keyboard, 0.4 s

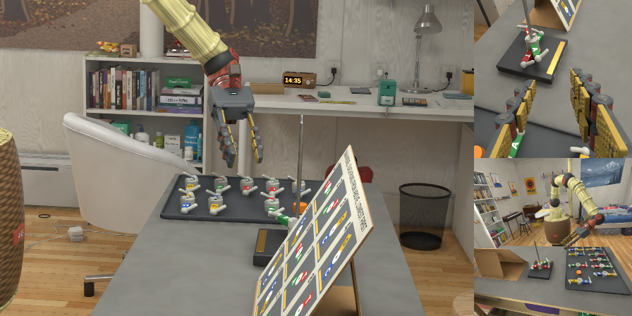R 26 376 1579, 20 57 -80, -97 -1 -25, 45. Camera 527, 1 24 97, 100 -3 0

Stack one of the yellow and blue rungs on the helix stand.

> a41 f34 w77 e13
